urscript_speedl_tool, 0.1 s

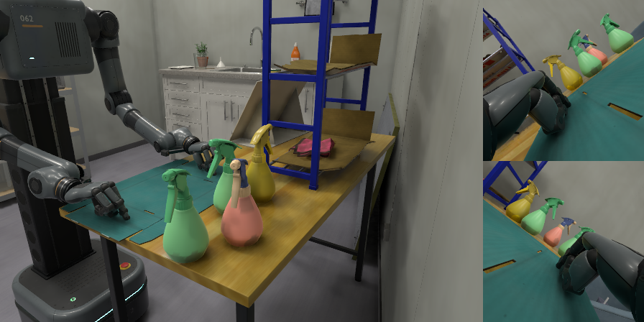R -294 400 727, 64 72 -26, 67 -69 -27, 0, tips 23 44 81, 24 49 124, 6 44 75, -13 40 67. L -91 400 1021, 49 72 -50, -50 70 52, 0, tips 23 -44 81, 24 -49 124, 6 -44 75, -13 -40 67. Base. Camera 413, 0 34 94, 100 1 0

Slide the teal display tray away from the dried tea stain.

speedl(in_tool([0.014, -0.077, -0.066, 0.00, 0.00, 0.00]), a=5) # right
rq_move(255) # right
set_thumb([0.000, 0.000, 0.000]) # right
set_index([-0.001, -0.010, -0.003]) # right
set_middle([0.000, 0.000, 0.000]) # right
set_ring([0.000, 0.000, 0.000]) # right
speedl(in_tool([0.035, 0.071, -0.057, 0.00, 0.00, 0.00]), a=5) # left
rq_move(255) # left
set_thumb([0.000, 0.000, 0.000]) # left
set_index([0.000, 0.000, 0.000]) # left
set_middle([0.000, 0.000, 0.000]) # left
set_ring([0.000, 0.000, 0.000]) # left
set_base([0.000, 0.000, 0.00])
